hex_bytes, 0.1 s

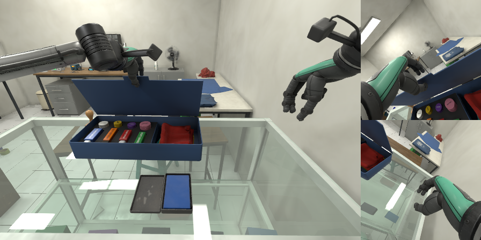R 289 170 373, -9 100 -1, 1 1 100, 30, tips 15 24 124, 23 69 126, 6 69 125, -10 40 66, -22 39 59. L -138 124 528, 1 82 57, 0 57 -82, 31, tips 15 -24 125, 24 -70 126, 6 -70 125, -10 -40 66, -22 -39 60. Base. Head 0 23. Camera 365, 0 46 89, 100 0 0

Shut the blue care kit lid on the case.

800800800800800800AF18008008008008008008008008008008008008008008008038667F0817800800B0B800800800800800800800800800800800800800800800800800800800800
